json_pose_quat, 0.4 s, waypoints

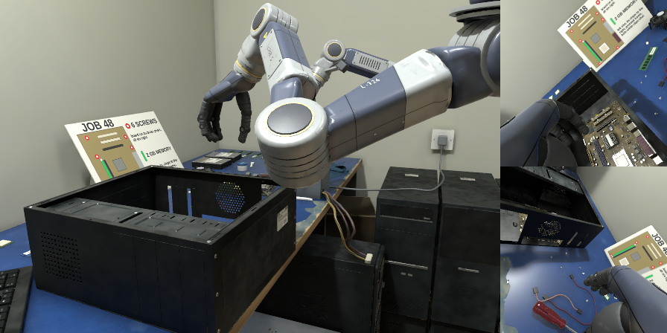R 573 -200 250, 0 0 -100, 61 79 0, 96, tips 15 -12 123, 21 106 124, 4 106 125, -13 107 122, -28 104 102. L 553 186 279, -1 1 -100, -100 -5 1, 44, tips 15 -17 124, 21 -76 125, 4 -76 125, -12 -77 122, -28 -79 110. Base. Camera 73 859 411, 52 -82 -24, -85 -53 -2
{"right": {"position": [0.573, -0.200, 0.250], "rotation": [0.000, -0.324, -0.946, 0.001], "gripper": 0.096, "thumb": [0.015, -0.012, 0.123], "index": [0.021, 0.106, 0.124], "middle": [0.004, 0.106, 0.125], "ring": [-0.013, 0.107, 0.122], "little": [-0.028, 0.104, 0.102]}, "left": {"position": [0.553, 0.186, 0.279], "rotation": [0.000, 0.723, -0.691, -0.004], "gripper": 0.044, "thumb": [0.015, -0.017, 0.124], "index": [0.021, -0.076, 0.125], "middle": [0.004, -0.076, 0.125], "ring": [-0.012, -0.077, 0.122], "little": [-0.028, -0.079, 0.110]}, "base": [0.000, 0.000, 0.000]}

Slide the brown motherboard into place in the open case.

{"right": {"position": [0.572, -0.200, 0.250], "rotation": [0.000, -0.324, -0.946, -0.001]}, "left": {"position": [0.552, 0.185, 0.280], "rotation": [-0.001, 0.723, -0.691, -0.004], "ring": [-0.012, -0.076, 0.122], "little": [-0.027, -0.079, 0.110]}, "base": [0.030, 0.038, -0.013]}
